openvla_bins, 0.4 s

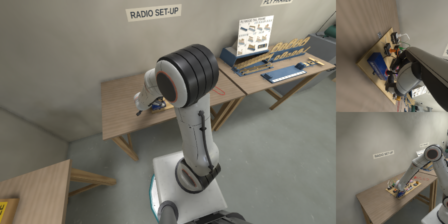R -34 -83 874, 63 25 74, -35 -76 55, 11, tips 24 44 155, 25 90 156, 9 62 105, -14 57 94, -30 55 85. Base. Camera 714, 0 -58 -81

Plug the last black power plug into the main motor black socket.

128 129 129 128 128 128 8 128 128 128 128 127 128 128 128 129 128 128 127 128 128 128 128 128 128
